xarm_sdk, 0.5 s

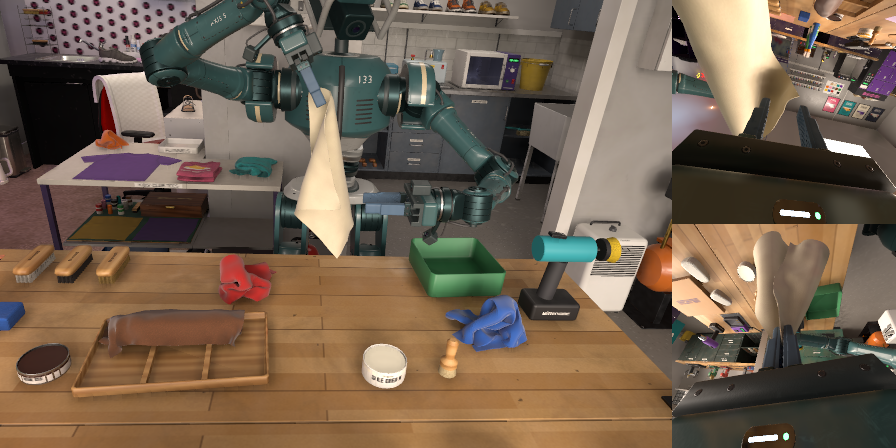R 453 -56 441, 19 46 -86, -98 0 -21, 2. L 525 51 263, -1 -100 -2, 100 -1 0, 39. Base. Camera 1352 -60 604, -90 5 -43, 3 100 6
right.set_servo_cartesian([452.9, -56.2, 441.3, -166.2, 27.0, -83.9])
right.set_gripper_position(15)
left.set_servo_cartesian([525.0, 50.6, 262.8, 176.1, 89.0, 85.7])
left.set_gripper_position(301)
base.move(0.0, 0.0, 0.0)

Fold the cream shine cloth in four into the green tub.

right.set_servo_cartesian([452.8, -56.2, 441.5, -166.1, 27.1, -83.8])
right.set_gripper_position(5)
left.set_servo_cartesian([532.9, 28.9, 262.5, 160.6, 89.9, 70.6])
base.move(0.0, -0.3, 0.0)
